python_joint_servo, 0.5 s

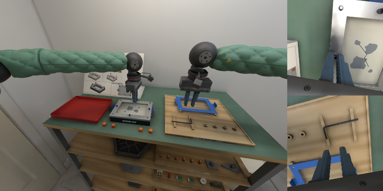R joints 120 66 -100 135 -69 94 -94, 512 -271 102, 0 0 -100, 29 96 0, 20. L joints 107 28 -96 112 104 -86 149, 648 -28 54, 0 0 -100, -91 41 0, 7. Torso joints 456. Base. Camera 150 -14 379, 85 -11 -51, -13 -99 0
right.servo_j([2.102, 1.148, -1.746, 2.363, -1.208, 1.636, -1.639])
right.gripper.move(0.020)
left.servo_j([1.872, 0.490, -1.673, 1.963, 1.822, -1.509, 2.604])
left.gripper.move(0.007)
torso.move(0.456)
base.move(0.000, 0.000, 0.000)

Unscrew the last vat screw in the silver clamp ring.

right.servo_j([2.102, 1.147, -1.746, 2.362, -1.207, 1.636, -1.638])
left.servo_j([1.875, 0.491, -1.676, 1.962, 1.828, -1.501, 2.597])
left.gripper.move(0.022)
